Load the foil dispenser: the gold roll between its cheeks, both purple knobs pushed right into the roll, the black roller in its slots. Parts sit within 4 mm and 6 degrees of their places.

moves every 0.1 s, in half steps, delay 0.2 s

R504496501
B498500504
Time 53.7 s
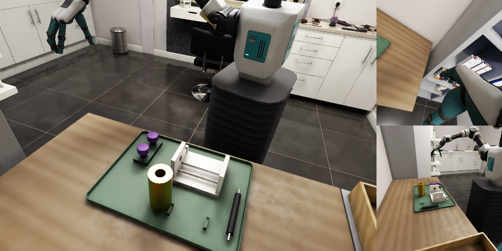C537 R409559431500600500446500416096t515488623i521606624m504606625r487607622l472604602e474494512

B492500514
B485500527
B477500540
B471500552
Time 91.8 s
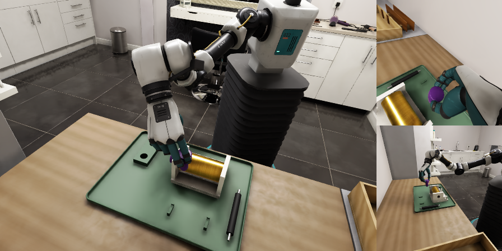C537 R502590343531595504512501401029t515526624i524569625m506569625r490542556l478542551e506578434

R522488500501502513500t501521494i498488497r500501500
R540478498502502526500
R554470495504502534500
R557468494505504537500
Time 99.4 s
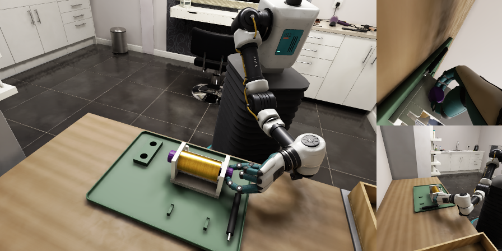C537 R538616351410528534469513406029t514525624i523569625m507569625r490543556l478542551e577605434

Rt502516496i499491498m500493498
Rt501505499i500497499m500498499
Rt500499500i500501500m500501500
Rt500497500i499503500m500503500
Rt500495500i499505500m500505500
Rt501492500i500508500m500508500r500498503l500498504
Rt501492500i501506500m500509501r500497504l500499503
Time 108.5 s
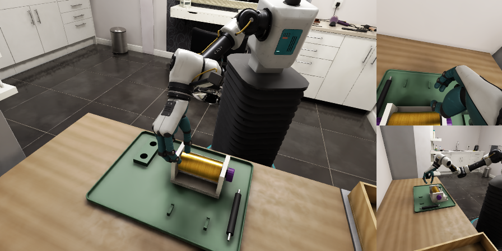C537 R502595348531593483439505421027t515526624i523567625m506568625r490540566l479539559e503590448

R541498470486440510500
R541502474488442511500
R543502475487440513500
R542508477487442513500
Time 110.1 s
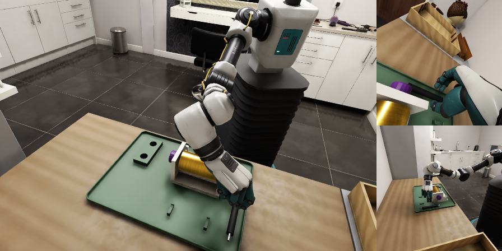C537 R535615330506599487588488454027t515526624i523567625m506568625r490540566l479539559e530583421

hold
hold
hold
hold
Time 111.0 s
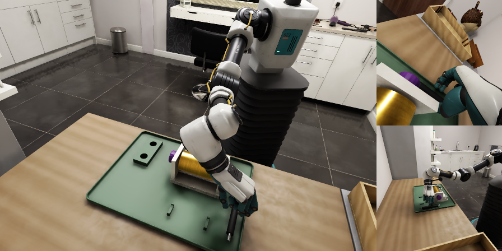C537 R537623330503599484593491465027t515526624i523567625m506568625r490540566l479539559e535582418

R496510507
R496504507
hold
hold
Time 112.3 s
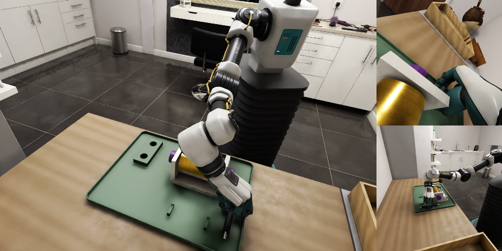C537 R536626330503599484593492465019t515530624i523564625m506563626r490540566l479539559e535582419

Rt500505499i500497499m500497499
Rt501514496i499494498m500494497r500500498l500501499
Rt502523492i498490496m499490495r500500497l500500497
Rt502526490i498489496m499489495l501500497
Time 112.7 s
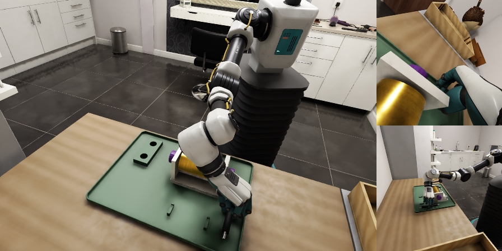C537 R536626330503599484593492465015t515530625i524560626m506560626r490540566l479539559e535582419

R505496503i498488496m499488495r500500497l501500497
R505466503r500500497l501501497
R505430503
R503404502r500500497l500500498
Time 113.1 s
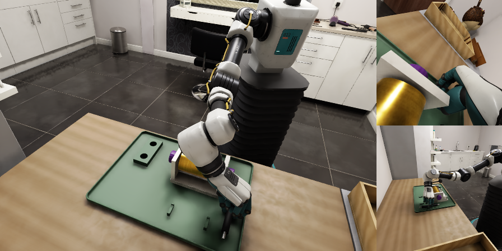C537 R536626330503599484593492465012t515532625i523559626m506559625r490540563l479539556e535583419

R501402506498502499500r500500497l500500498
R496416517497514498500
R491434528495524497500
R491462539491532496500r499501498l500501499
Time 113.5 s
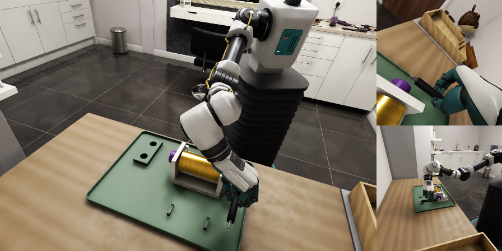C537 R537610330503599484593491465012t515533624i523560626m506559626r490540559l479540553e533580418

R490480544489536495500
R491496547490538493500
R490496544490538493500
R490498544490538493500i498487495r500501499l500501499
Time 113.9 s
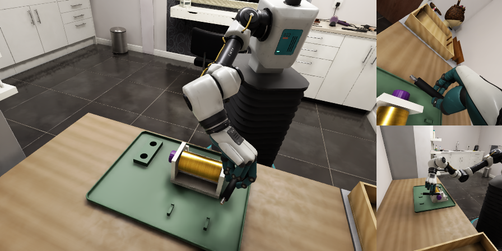C537 R534601337501597477583487447012t515533624i523560626m506559626r490541557l479541552e523590429

R491498542489538495500
R490498544489538495500
R490498544492538494500
R490498544492538494500r500502499
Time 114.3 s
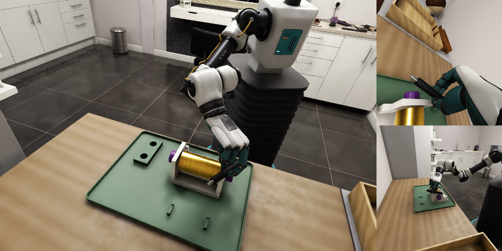C537 R532601345498595470565479427012t515533625i523560626m506559626r490542556l478542551e512598446

R491498542489538495500
R493498543489538495500
R493496543489538495500
R491496542489538495500
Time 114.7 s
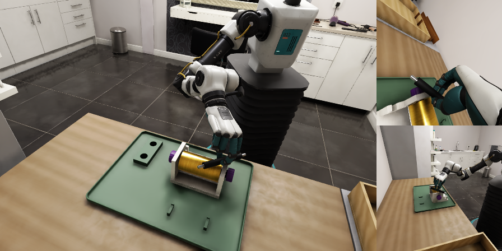C537 R529602354492593464542471414012t515532625i523559626m506559626r490543556l478542551e504600460

R491498542490540493500
R490498541492540494500
R490498541491540496500
R491498542491540496500
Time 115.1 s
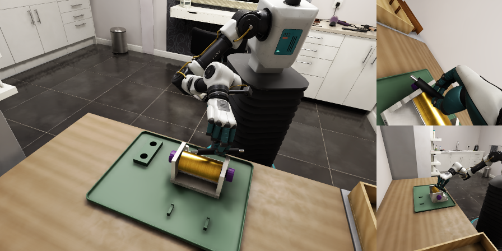C537 R527601362485590460515462409012t515532625i523559626m506559626r490543556l478542551e503603470

R491498542489538495500
R491504539491538496500
R488512536491536496500
R491530521495526497500
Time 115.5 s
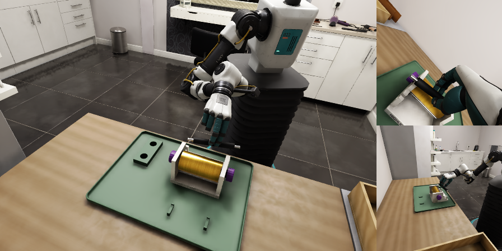C537 R524601371477588459488455411012t515532625i523559626m506559626r490543556l478542551e513613476

R493548503498514499500
R496540495
hold
hold
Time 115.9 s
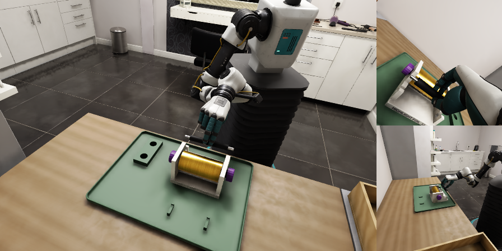C537 R522608375472587460471452417012t515532625i523559626m506559626r490543556l478542551e525620480

hold
R504496501
hold
R502506497499500502500
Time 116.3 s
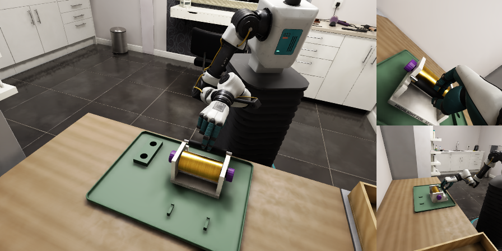C537 R522610375471587460470452417012t515532625i523559626m506559626r490543556l478542551e526620481

R500516493499500504500
R502522494
R502522497
R502522501
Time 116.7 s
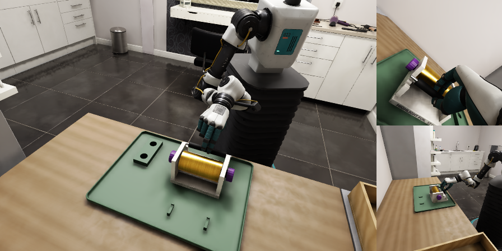C537 R522614373470586460471451417012t515532625i523559626m506559626r490543556l478542551e528621482

R502522501
R502520501
R502520501
R502512501
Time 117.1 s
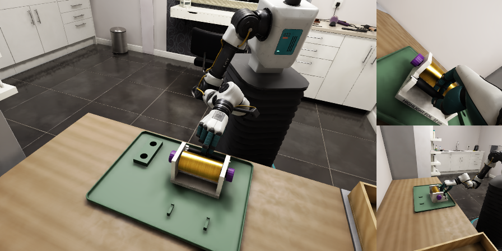C537 R522618373470586460471451418012t515532625i523559626m506559626r490543556l478542551e529622484

hold
hold
R502498504t502520493i499489496m500490495
Rt501509498i500496499m500496499
R502494504t500499500i500501500m500501500
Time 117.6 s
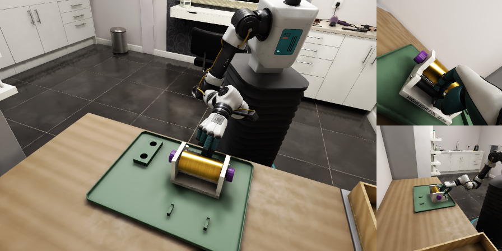C537 R521621373470586460471451417012t515532625i523559626m506559626r490543556l478542551e530622485

R503488507t500497500i499503500m499503500
R507470514t500496500i499505500m499505500
R512448522t500487499i499514499m500514499r500498504l500499503
R517426525502496501500t500486500i500515500m500516500
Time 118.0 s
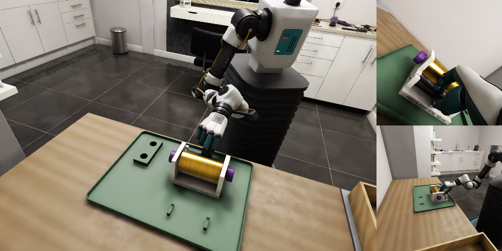C537 R522619374470586460471451418018t515530625i523562626m505562626r490543556l478542551e530622485

R519416522505490503500r500498507l501498506
R523430505511480505500t500495500i501505500m501505500r500500504l500499504
R523452487516472508500r500500504l500500503
R524466475518468509500r500500502l500500502
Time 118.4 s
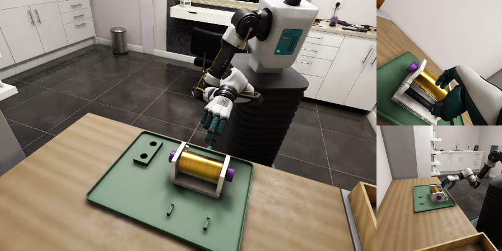C537 R525605378470587460476453415045t515517625i523577626m506577626r490541561l478540555e528621482

R524470471517466511500r500500502
R526474472517466511500r500500502
R526476472518466509500l501500501
R526480472518466509500r500499501
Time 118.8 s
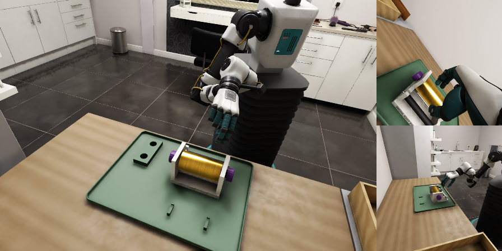C537 R529599373473590465500464407046t515516624i524577625m507577626r490541564l478540558e523617470

R523484472516466508500r500499501
R525488473516466508500l500499501
R525492473518466509500
R526496472518466509500
